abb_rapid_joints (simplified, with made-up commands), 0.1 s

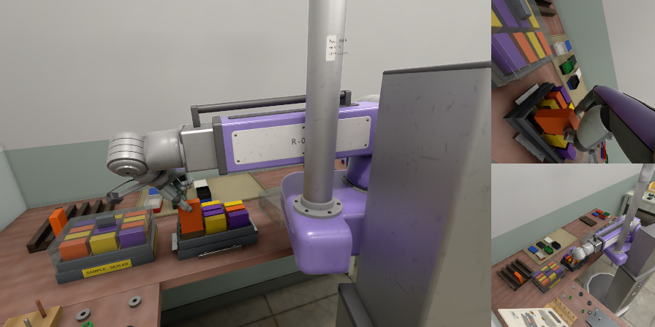R joints -98 88 38 -43 -106 65, 107 464 148, 14 -48 -86, 96 29 0, 2, tips 15 32 122, 15 65 123, 7 33 70, -8 29 65, -16 31 56. Torso joints 697. Base. Camera -431 292 441, 95 2 -33, 1 -100 -5
MoveAbsJ [-98.2,88.1,38.5,-43.0,-106.3,65.2], v10, fine, tool0;
g_MoveTo 1.5;
Set_thumb [14.9,32.1,121.8];
Set_index [15.4,64.8,122.5];
Set_middle [6.7,32.6,69.7];
Set_ring [-7.6,28.7,64.7];
Set_little [-16.4,30.7,56.3];
Set_torso [697.4];
Set_base [0.0,0.0,0.0];

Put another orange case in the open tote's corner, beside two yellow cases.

MoveAbsJ [-99.4,87.1,36.2,-45.0,-105.8,66.9], v100, fine, tool0;
g_MoveTo 0.0;
Set_thumb [15.9,42.8,118.6];
Set_index [16.3,55.3,120.6];
Set_middle [6.7,32.1,70.1];
Set_ring [-7.8,29.0,63.4];
Set_little [-15.9,30.6,56.9];
Set_base [-0.1,-0.3,0.0];
